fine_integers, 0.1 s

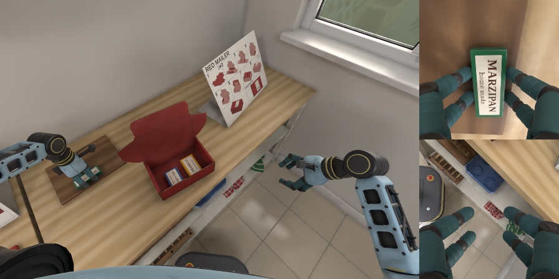R 418 -220 128, 24 50 -83, 96 0 28, 36, tips 19 -26 131, 19 26 131, -19 27 131, -19 -27 131. L 381 513 25, 0 0 -100, -61 -79 0, 39, tips 19 27 131, 19 -28 131, -19 -27 131, -19 28 131. Base. Head 6 54. Camera 125 8 690, 59 6 -81, 10 -99 0
41808,-21954,12770,-19457,-20895,-8253,3589,1872,-2609,13100,1857,2599,13100,-1857,2658,13146,-1857,-2653,13137,38072,51275,2463,-29710,10211,55,3864,1857,2695,13065,1857,-2788,13087,-1857,-2734,13085,-1857,2788,13100,0,0,0,1019,9405

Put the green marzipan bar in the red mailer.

41821,-21926,12770,-19456,-20893,-8254,3632,1872,-2571,13079,1857,2600,13073,-1857,2647,13152,-1857,-2642,13143,38076,51277,2444,-29714,10212,54,2034,1857,1787,12891,1857,-1439,12791,-1857,-1429,12787,-1857,1396,12806,-2,10,5,1017,9403
